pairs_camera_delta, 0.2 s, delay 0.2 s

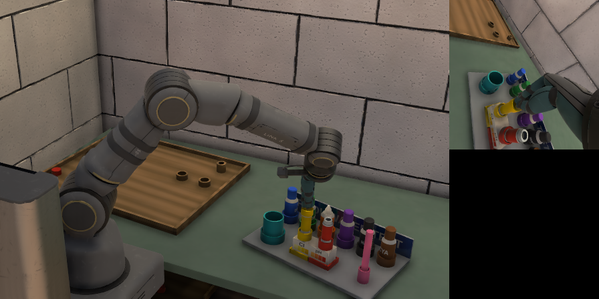R 181 118 1346, -2 90 43, 7 -43 90, 0, tips 12 37 104, 19 41 105, 4 42 104. Base. Camera 1692, 2 -90 -44

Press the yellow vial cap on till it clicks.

position x=-20 y=-25 z=+1 rotation rx=+0.2 ry=+0.4 rz=+0.8 thumb thumb_x=+1 thumb_y=-6 thumb_z=+0 index index_x=+2 index_y=+9 index_z=+1 middle middle_x=+1 middle_y=+9 middle_z=+0 | base forward=+0 left=+0 turn_left=+0.0
